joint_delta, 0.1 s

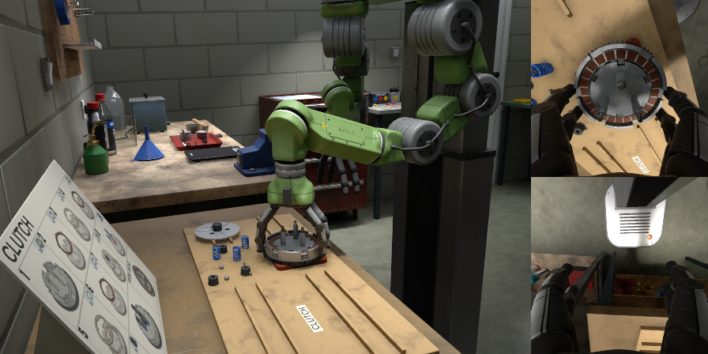R joints -48 -66 40 137 124 143 82, 149 -121 56, 0 0 -100, 0 100 0, 126, tips 18 -74 147, 18 74 147, -18 74 147, -18 -74 147. L joints 0 -29 76 62 54 -140 18, 447 195 47, 0 0 -100, -81 58 0, 122, tips 18 69 146, 18 -69 146, -18 -64 148, -18 64 148. Torso joints 724. Base. Camera 819 993 430, -36 -90 -26, -92 38 -4

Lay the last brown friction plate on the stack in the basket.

L500500500500500500499504t500506500i500494500m500491499r500508499 B500500500
